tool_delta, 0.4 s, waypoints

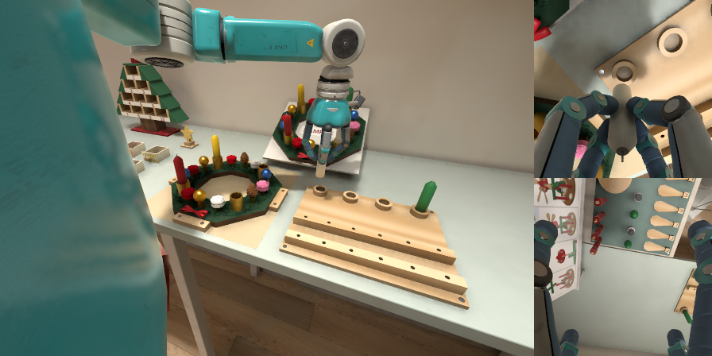R 512 -92 -59, 0 100 0, -55 0 83, 126, tips 0 -73 123, 72 0 123, 0 72 123, -72 0 123. L 122 216 452, -1 100 0, 98 1 -19, 14, tips 0 13 122, 14 0 122, 0 -14 123, -13 0 123. Base. Head 57 31. Camera 315, 0 51 86, 100 0 0

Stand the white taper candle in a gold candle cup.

R501500500500500500500t500500500i500500500m500500500 L461431463500500502486t500489494i483500491m500517491r518500489 B500500500 E500500
